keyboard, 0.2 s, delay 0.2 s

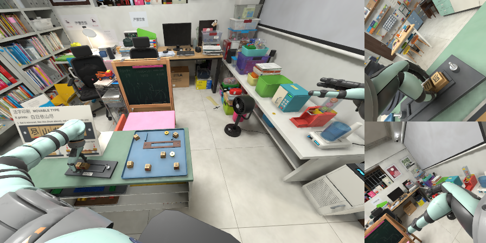R 358 172 292, -62 16 77, 78 2 62, 81, tips 13 -10 103, 18 89 104, 3 90 105. L -538 595 291, 1 100 -1, 3 1 100, 36, tips 12 -15 104, 17 -63 105, 3 -63 105. Base. Camera 642, -2 70 71, 100 3 0

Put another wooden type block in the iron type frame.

L> d3 r18 w4 i1 q3 j1 x4
